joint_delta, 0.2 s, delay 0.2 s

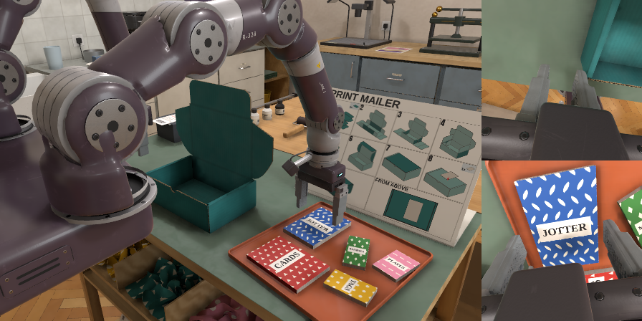R joints 5 63 8 76 -1 33 3, 542 -231 53, 1 -1 -100, -12 -99 1, 94. L joints 10 28 24 113 2 16 -12, 387 244 130, 1 -1 -100, -1 -100 1, 30. Torso joints 768. Base. Camera -140 -610 524, 67 61 -41, 67 -74 -2

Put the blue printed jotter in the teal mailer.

R515504503499547492445501 B500500500
